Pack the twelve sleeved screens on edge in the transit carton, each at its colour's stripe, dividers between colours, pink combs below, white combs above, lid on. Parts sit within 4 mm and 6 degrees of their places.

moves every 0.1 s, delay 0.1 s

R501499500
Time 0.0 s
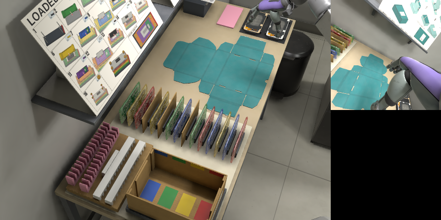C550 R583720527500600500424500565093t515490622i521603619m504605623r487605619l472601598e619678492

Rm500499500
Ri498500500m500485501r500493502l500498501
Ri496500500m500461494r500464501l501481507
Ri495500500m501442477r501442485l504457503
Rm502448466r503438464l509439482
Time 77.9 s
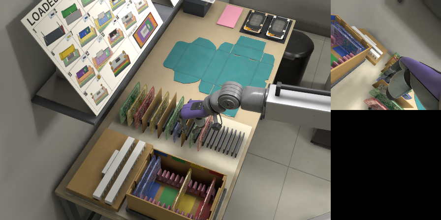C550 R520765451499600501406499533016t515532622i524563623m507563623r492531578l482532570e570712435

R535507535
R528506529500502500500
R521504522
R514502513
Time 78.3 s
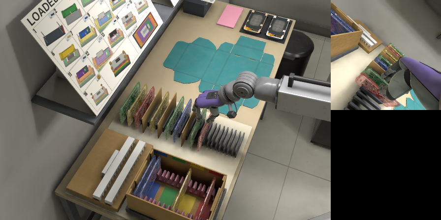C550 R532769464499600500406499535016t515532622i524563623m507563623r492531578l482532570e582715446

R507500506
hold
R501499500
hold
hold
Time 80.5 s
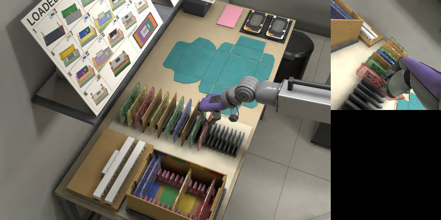C550 R535776466500600500407500536003t515538622i524557622m506556623r492530574l483531565e584721448

R501485500m500493497r500499496l501499496
R502474499r500499496l501500496
R502466496
R504462487r500499496
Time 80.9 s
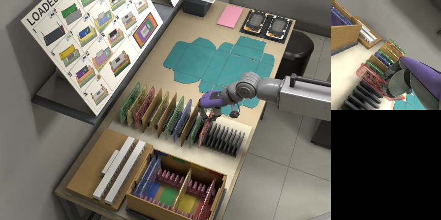C550 R535770465500600500407500536003t515538622i524557622m506556623r492529569l484530560e584717448

R506461474500499500500r500499496l500500498
R508460462
R509460457500498500500
R508462455r500500497l500501499
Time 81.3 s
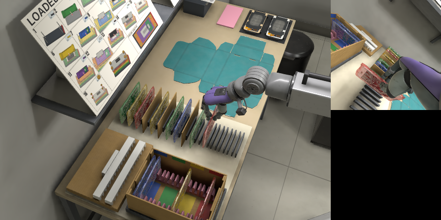C550 R537755454500600500406500535003t515538622i524557622m506556623r492528566l483530558e587705440

R506467452
R502476449499499500500
R498486445
R495494443499498500500
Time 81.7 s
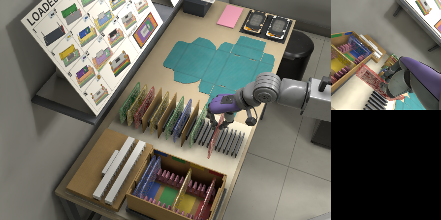C550 R538743434500600500406500534003t515538622i524557622m506556623r492528564l483531556e590694424

R493498441r499501498
R493500441
R493501440500499500500
R493501443500498500500
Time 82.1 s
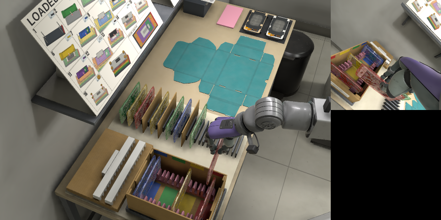C550 R535743411500600500405500533003t515538622i524557622m506556623r492528564l483531556e588693405

R493500448
R494500458499499500500
R496500468
R499500480
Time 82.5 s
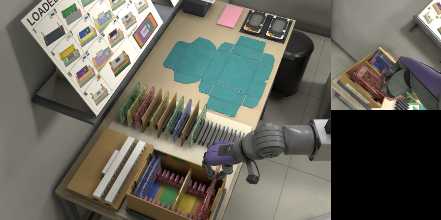C550 R533743391500600500405500531003t515538622i524557622m506556623r492528564l483531556e586694388

R500499491
hold
hold
hold
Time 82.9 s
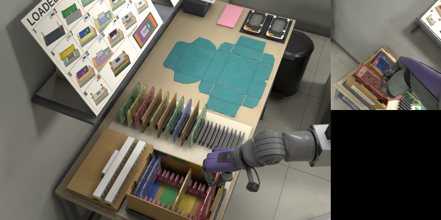C550 R532744387500600500405500531003t515538622i524557622m506556623r492528564l483531556e585694384

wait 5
R501502501500502500500
R501506501500504500500
R501512501500505500500
R501517500499504500500
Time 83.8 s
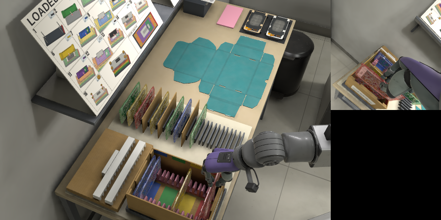C550 R532745388501600500406501533003t515538622i524557622m506556623r492528564l483531556e585695384

R501525500
R501530500t502512496i498493498
R501531501
R501527500
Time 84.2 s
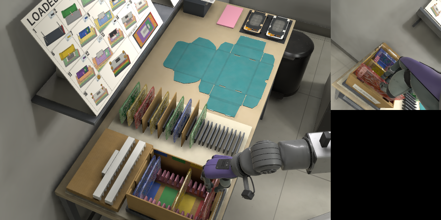C550 R532754388501600499407501536003t515538622i524557622m506556623r492528564l483531556e584703384

R502522500
R501515500
R501507501
R501502501
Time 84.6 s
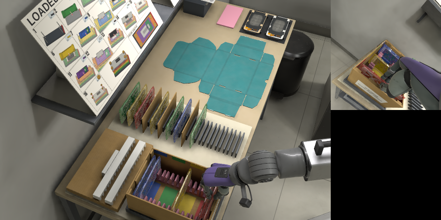C550 R532764387501600499407501536003t515537622i523556621m506556623r492528564l483531556e584710383

hold
hold
Rt501506498i500497499m500497498r500500499
R501501501t500499500i500499500m500499500r500500499
Ri500501500m500501500r499500500
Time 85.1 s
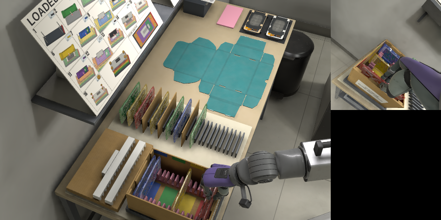C550 R532764388501600499407501536004t515537622i523556622m507556623r492528564l483531556e584711384

Rt500499500r499500500
R501501500t500499500i500501500m500501499r500500499
Rt500498500i500501500r500500499
Rt500494500i499505501m500505500r500500501l500500501
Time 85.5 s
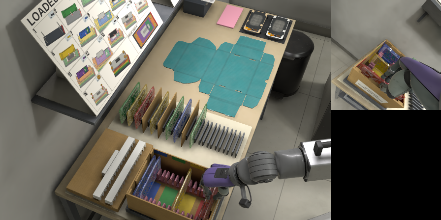C550 R532765388501600499407501536006t515537622i523558622m507558623r492528564l483531556e584711384

Rt500493500i500506501m500506500r500501505l500500502
Rt500492501m500505500r500501506l500500507
Rt500492501i501501500m500502500r499503507l500500510
Rt500492502r499502509l500500510
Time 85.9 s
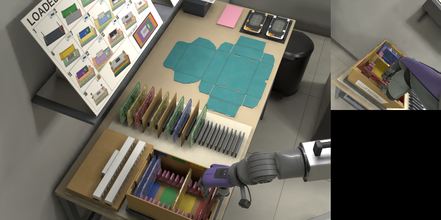C550 R532765388501600499407501536013t515535621i523564623m507564623r492529569l483531560e584711384

Rt499491502m500499500l500501507
Rl500502505
Rt499491502r500500502l500501502
Rt499490503l500501502
R502496501
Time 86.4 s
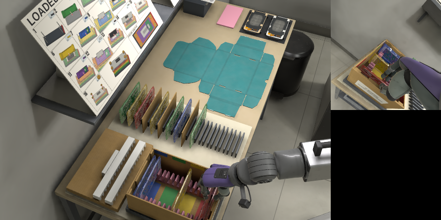C550 R532765388500600499407501536014t515534621i524563623m507563623r491531578l482532569e584711384

R502489503t499490503
R501486512t499490503
R500487527t500500501
R499493542t501506499
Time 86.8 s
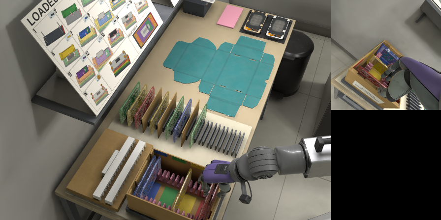C550 R532761391501600499407501536023t514525624i524563623m507563623r491531579l482532570e584709385

R498498553t501507498
R497501558
R497502560501500501500
R498503561t500501500
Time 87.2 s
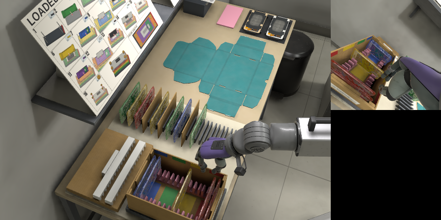C550 R531761411501600499407501536016t515531622i524563623m507563623r491531579l482532570e583708401

R498505559
R497507560501499500500
R497509559
R498509559
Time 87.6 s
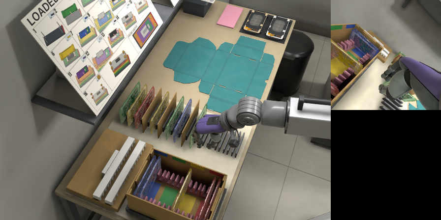C550 R529763435500600499406501535016t515532622i524563623m507563623r491531579l482532570e581710420

R498509559
R498509557
R498508551
R499506541
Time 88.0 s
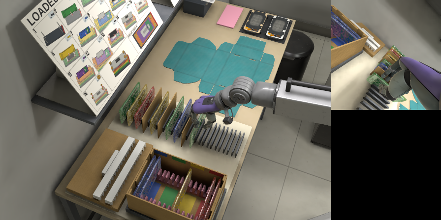C550 R528768458500600499406501535016t515532622i524563623m507563623r491531579l482532570e578713440

R500504531
R500502519
R501500509
hold
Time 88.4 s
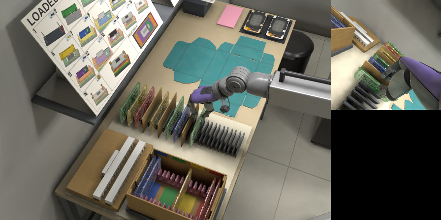C550 R527770469500600500406501535016t515532622i524563623m507563623r491531579l482532570e577716452

hold
hold
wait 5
R502505499
R503512498500500501500
